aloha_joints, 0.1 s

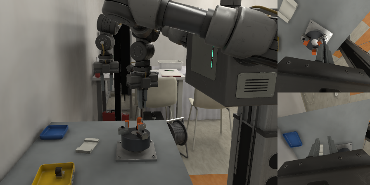R joints 118 43 -121 120 -71 12 -105, 460 -311 202, 0 0 -100, -100 3 0, 26. L joints 108 -17 -99 108 -71 11 139, 327 -97 179, 0 0 -100, -98 -22 0, 4. Torso joints 724. Base. Camera 460 784 457, -13 -96 -25, -99 13 0
[1.878, -0.303, -1.730, 1.886, -1.236, 0.198, 2.421, 0.04, 2.065, 0.755, -2.113, 2.088, -1.237, 0.217, -1.835, 0.24, 0.724, 0.000, 0.000, 0.000]

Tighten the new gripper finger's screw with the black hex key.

[1.886, -0.311, -1.740, 1.888, -1.223, 0.198, 2.894, 0.00, 2.066, 0.756, -2.113, 2.090, -1.237, 0.217, -1.835, 0.24, 0.724, 0.000, 0.000, 0.000]
